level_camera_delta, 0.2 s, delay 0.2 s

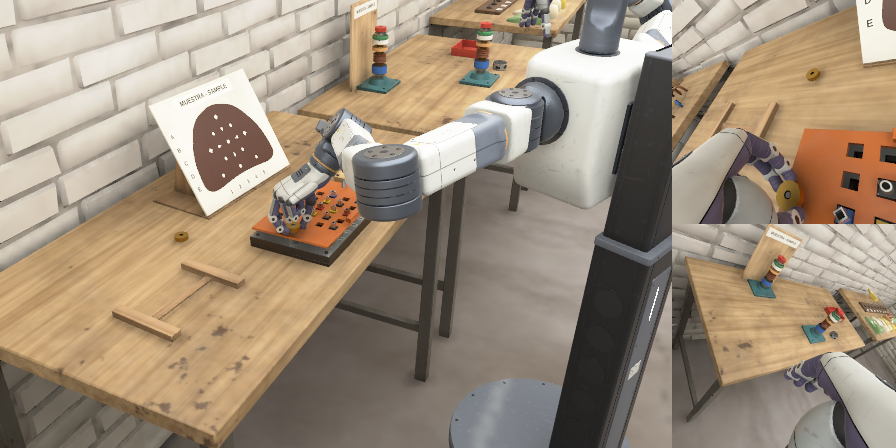R 514 398 1740, 0 100 0, -24 0 97, 96, tips 15 -12 123, 21 106 124, 4 106 125, -13 107 122, -28 104 102. L -83 662 1171, -2 100 1, 95 1 31, 21, tips 16 -28 124, 24 -64 125, 6 -64 125, -11 -43 56, -22 -42 51. Base. Camera 726, 0 49 87, 100 0 0

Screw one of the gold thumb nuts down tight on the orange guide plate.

R500500499500500500500 L500501499501597500485t501480494i498511496m500506498r500500500l501501500 B500500500
